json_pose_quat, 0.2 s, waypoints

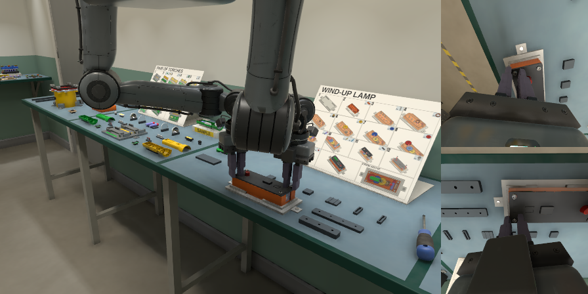R 337 -101 858, 1 0 -100, -17 98 0, 16. L 287 57 858, 0 0 -100, 91 -41 0, 16. Base. Camera -362 -514 1245, 67 66 -34, 70 -71 0
{"right": {"position": [0.337, -0.101, 0.858], "rotation": [0.002, -0.087, 0.996, -0.001], "gripper": 0.016}, "left": {"position": [0.287, 0.057, 0.858], "rotation": [0.001, 0.841, 0.541, 0.001], "gripper": 0.016}, "base": [0.000, 0.000, 0.000]}

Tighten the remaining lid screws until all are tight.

{"right": {"position": [0.338, -0.101, 0.858]}, "left": {"rotation": [0.001, 0.704, 0.710, 0.001]}}
